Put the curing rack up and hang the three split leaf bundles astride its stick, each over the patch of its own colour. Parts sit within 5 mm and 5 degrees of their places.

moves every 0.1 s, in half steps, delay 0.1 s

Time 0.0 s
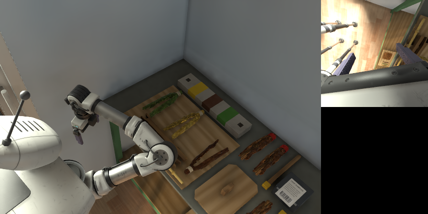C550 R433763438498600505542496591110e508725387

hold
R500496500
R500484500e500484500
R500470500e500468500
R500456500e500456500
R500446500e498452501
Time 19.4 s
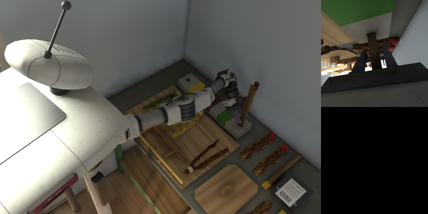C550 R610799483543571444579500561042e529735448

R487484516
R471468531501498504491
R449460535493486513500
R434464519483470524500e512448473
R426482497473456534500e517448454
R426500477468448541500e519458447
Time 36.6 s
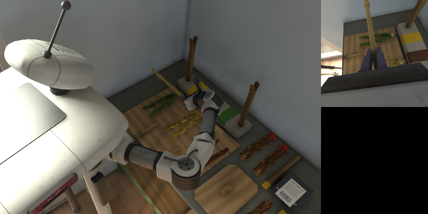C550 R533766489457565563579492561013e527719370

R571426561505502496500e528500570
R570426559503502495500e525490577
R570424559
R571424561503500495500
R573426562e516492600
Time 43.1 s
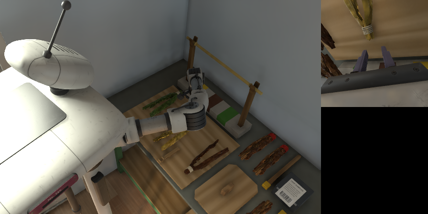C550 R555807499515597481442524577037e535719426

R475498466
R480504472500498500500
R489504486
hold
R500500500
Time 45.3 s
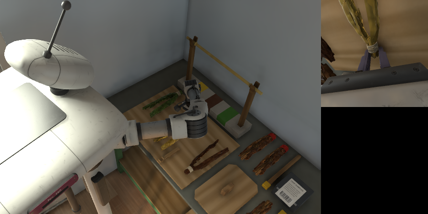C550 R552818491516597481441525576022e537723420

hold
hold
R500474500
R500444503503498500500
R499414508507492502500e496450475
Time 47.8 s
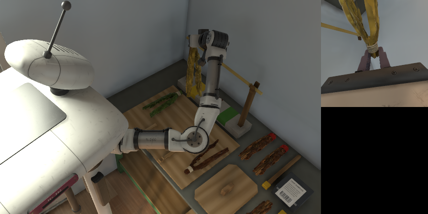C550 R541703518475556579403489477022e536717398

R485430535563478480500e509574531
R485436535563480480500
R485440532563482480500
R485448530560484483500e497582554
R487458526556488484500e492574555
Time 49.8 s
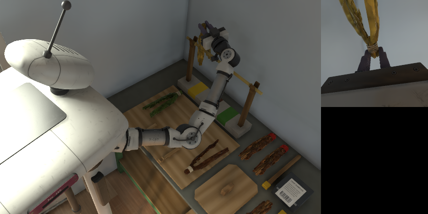C550 R553702544460495591410518461022e534753426

R531580524485500520500e496508511
R520582515489500512500
R509582508494500505500
R502568503
R500550500498500501518
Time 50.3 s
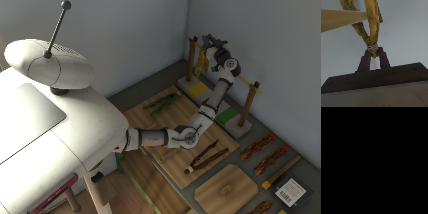C550 R560725549460500592408500460022e532758429

R499526498
R499510498500500500500
hold
hold
hold
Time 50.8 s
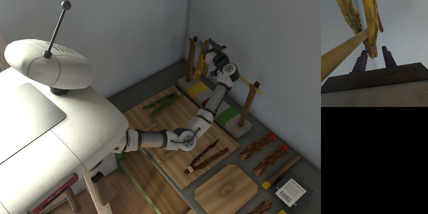C550 R560730549460499592408500460040e530762429

hold
hold
hold
R507488479
R507476454e509496463
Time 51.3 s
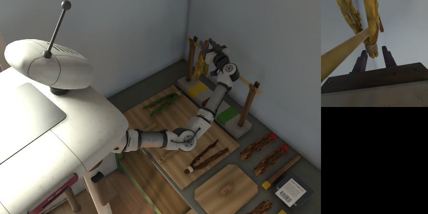C550 R560730549460500592408500460040e530762429

R487474429498500501500e506512434
R462482423496500501500e501524420
R466492448e502510432
R484496480500500500500e509482454
Re514464469
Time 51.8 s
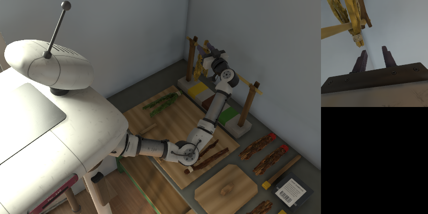C550 R555725534461501592408499461040e531764414

R500500500500500500496e513460472
R488504472491502502500e508466443
R471508431481506505500e500474403
R469514400469512509500e493464375
R475522392460514514500e486446370
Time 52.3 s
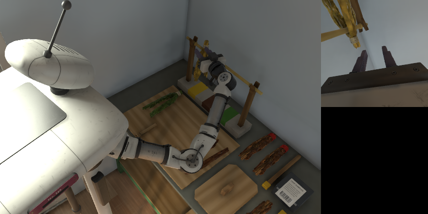C550 R551726526464507593407493464038e534756400

R482532391456516515500e480432378
R484538390453518515500e469426381
R486542389454518513500e461426390
R485546392457520514500e456426402
R488552395459520512500e451428409
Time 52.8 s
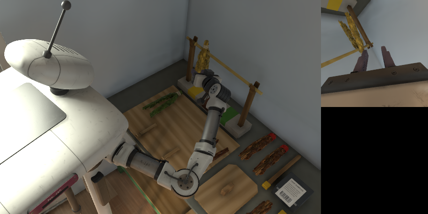C550 R547735498476538589405472487036e527740369

R486558396459522512500
R489564399462522510500
R488568402463524509500
R489574406466524509500e441446445
R489578409469526506500
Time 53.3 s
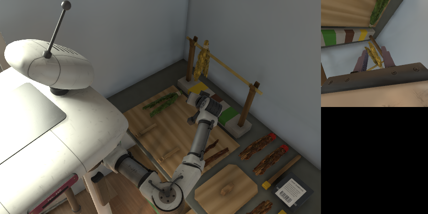C550 R543751472488564576409463518036e513725349

R490580413471524505500
R490582416473524504500e447460466
R491584418473526504500e450456473
R491586418474526503500e453460476
R491586418474524503500e461464483
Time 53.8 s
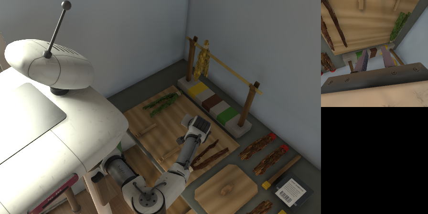C550 R541772450501581559418467546036e498714338

R492586419476524501500e467462491
R491588421474526500500
R489588422476526501500
R490584426477524500500e487506490
R494578431480522501500e489524486
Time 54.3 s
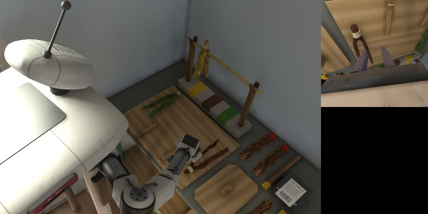C550 R538792432510590542430477567036e490706335

R494564444484518500500e493520491
R495546458487514500500e498508497
R497526477492508499500
hold
R499502498
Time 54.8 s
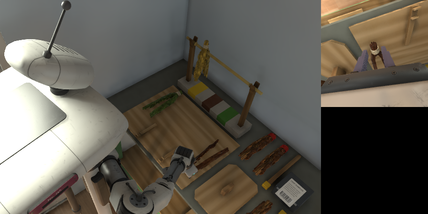C550 R537807419515595528440486579036e488710333

hold
R500500500
R502512503
R507528505
R506536508
R506536508498500501500
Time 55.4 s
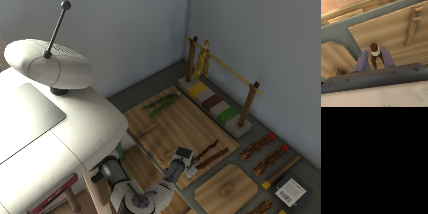C550 R537809419515595528440486579036e490712333

R505532509
R503528508500500500479
R502518506
R501508502
hold
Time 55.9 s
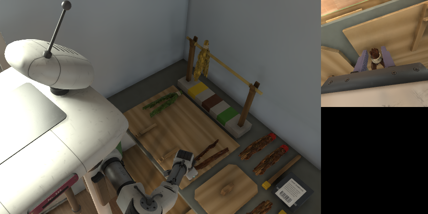C550 R538817421514595527440486579036e494718334

R500502500
hold
hold
hold
hold
R500472503498502501490e498472501
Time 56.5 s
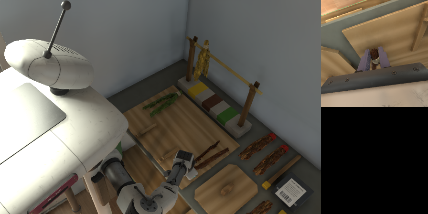C550 R538817421515595528440486579023e494719334

R501440507500502503500e492452503
R499412518504504505500e487442506
R498398532509508508500e484448505
R496390544513512513500e488454507
R497390551514512514500e493466508
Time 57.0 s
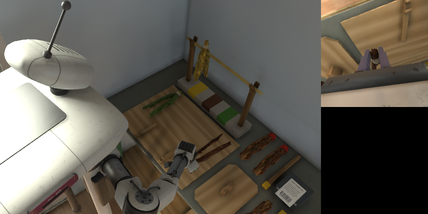C550 R538802424512595529444482581022e492708335

R497392554515514516500e498478507
R498392555515514516500e506510501
R498392555515514516500e511514501
R497392554515514516500e515500509
R500392554515514516500e515482516
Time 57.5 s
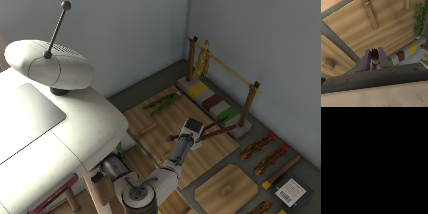C550 R537774438504592540457466584022e492705337

R498392555515514516500e519480521
R499392557515514516500
R499392557515516519500e534502524
R502394557516516520500e538506526
R502394560516516520500e545512531
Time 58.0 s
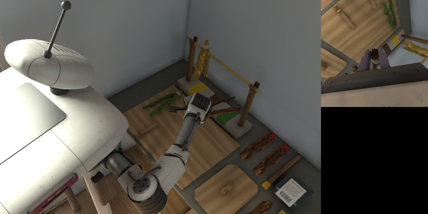C550 R537749450497587550472451583022e498701342

R502394560516514520500e546504538
R503394562516516523500e550508544
R506394562517516528500e551506549
R508396565518516529500e555510556
R511398568518518532500e553508560
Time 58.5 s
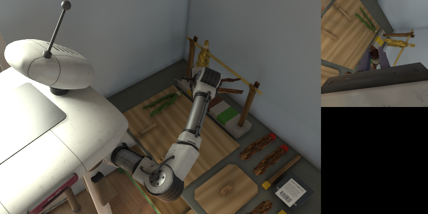C550 R538718467487577563498436577022e510702352

R513400571519518536500e555514566
R518404578520520545500e554518572
R526412584522520554500e556528580
R536424587523520561500e555534589
R541436587522518567500e552546591
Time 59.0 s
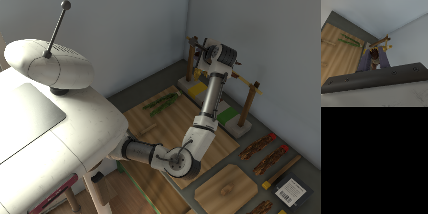C550 R542693486474558578535431563022e524705370

R543452583522516567500e547558588
R543464573520514561500e539568581
R536478555516510549500
R526488538510508535500
R513494520507504518500
